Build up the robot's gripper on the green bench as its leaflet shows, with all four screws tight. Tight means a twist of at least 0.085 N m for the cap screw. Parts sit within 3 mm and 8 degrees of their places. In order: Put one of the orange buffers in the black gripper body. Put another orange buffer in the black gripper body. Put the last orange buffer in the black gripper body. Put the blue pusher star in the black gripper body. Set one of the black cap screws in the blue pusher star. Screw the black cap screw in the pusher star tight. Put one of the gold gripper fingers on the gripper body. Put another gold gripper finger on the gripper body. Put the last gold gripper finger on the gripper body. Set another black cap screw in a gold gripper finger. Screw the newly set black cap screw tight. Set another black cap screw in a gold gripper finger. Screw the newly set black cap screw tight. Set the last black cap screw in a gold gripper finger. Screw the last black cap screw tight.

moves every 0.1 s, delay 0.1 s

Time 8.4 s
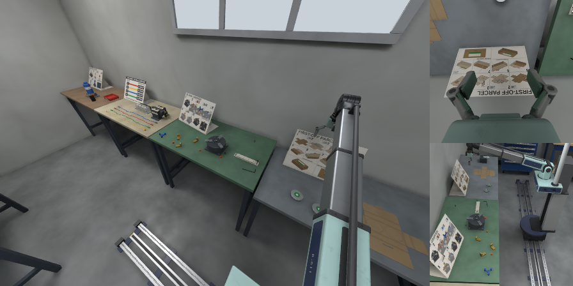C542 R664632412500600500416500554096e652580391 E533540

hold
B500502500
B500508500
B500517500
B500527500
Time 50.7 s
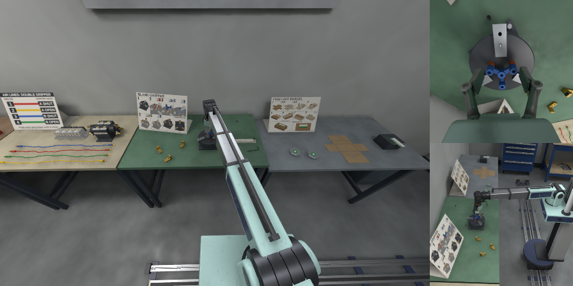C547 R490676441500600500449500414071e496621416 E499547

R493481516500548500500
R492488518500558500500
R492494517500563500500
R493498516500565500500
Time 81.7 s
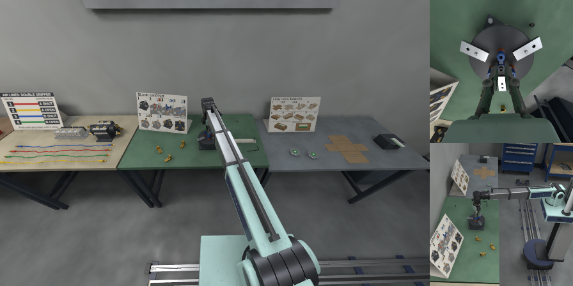C547 R488676443500600500569500427013e495620419 E499547

R500506500
hold
hold
hold
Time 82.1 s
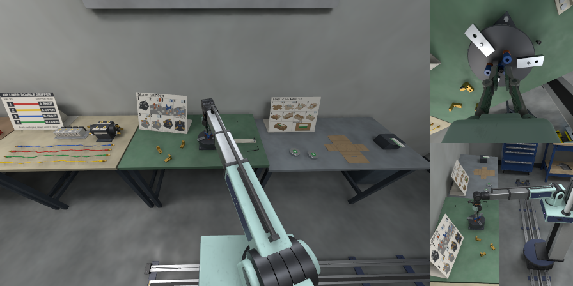C547 R487677442500600500582500443013e494620418 E499547

R500500500500500500487
hold
hold
hold
hold
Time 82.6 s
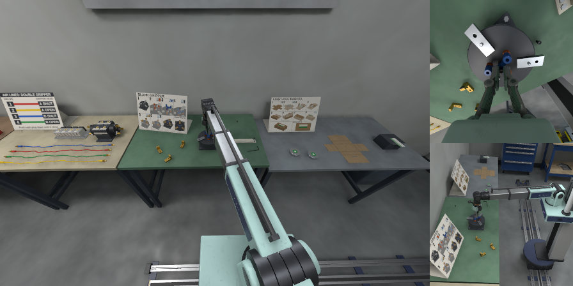C547 R488678443500600500583500444008e495622419 E499547

hold
R500500500500504500500
R500500500500524500500
R500500500500548500500
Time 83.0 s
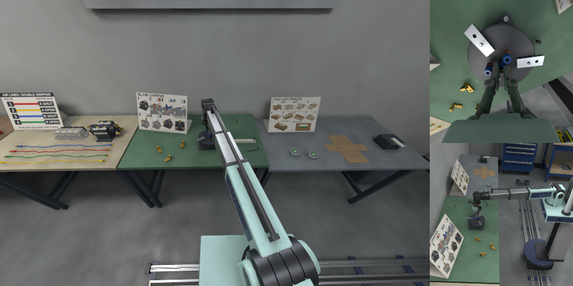C547 R488678443500600500581500442008e495622419 E499547

R500500500500565500500
R500500500500571500500
R500500500500572500500
R500500500500573500500
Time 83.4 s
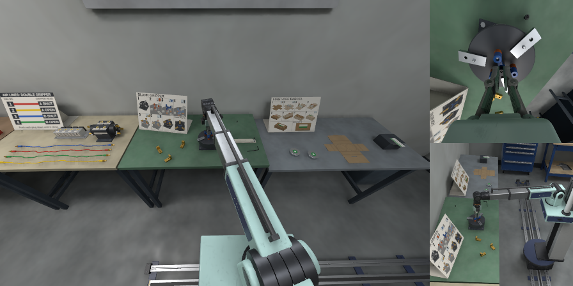C547 R488678443500600500510500401008e495622419 E499547

R500500500500573500500
R500500500500573500500
R500500500500573500500
R500500500500573500500
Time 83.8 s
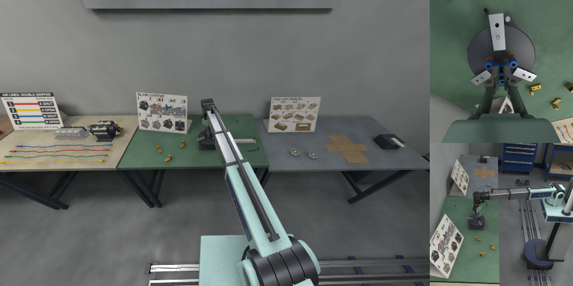C547 R487677442500600500437500422008e494620418 E499547

R500500500500573500500
R500500500500573500500
R500500500500573500500
R500500500500573500500
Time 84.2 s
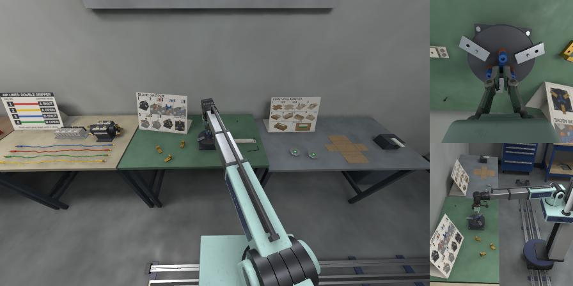C547 R487677442500600500400500498008e494620418 E499547

R500500500500573500500
R500500500500573500500
R500500500500573500500
R500500500500573500500
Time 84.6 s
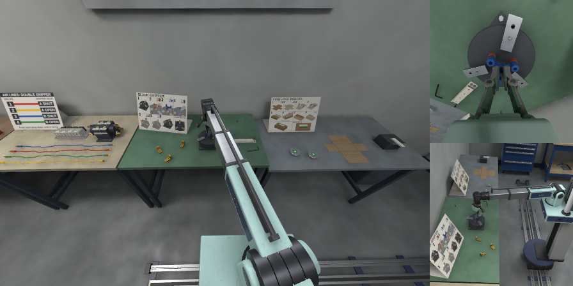C547 R488678443500600500433500574008e495622419 E499547

R500500500500573500500
R500500500500573500500
R500500500501573500500
R500500500501573500500
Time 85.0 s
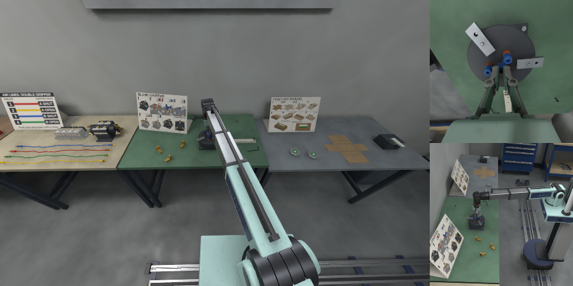C547 R488678443500600500514500599008e495622419 E499547

R500500500500572500500
R500500500500568500500
R500500500500548500500
R500500500500526500500
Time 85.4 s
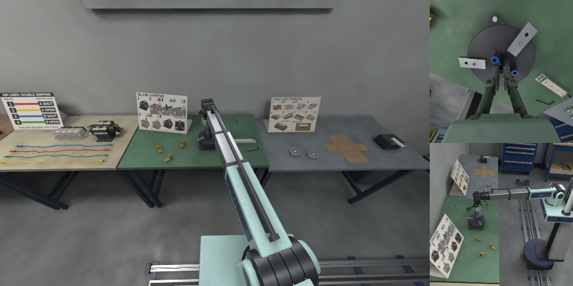C547 R488678443500600500583500556008e495622419 E499547

hold
hold
hold
R500500500500500500510
R500500500500500500505
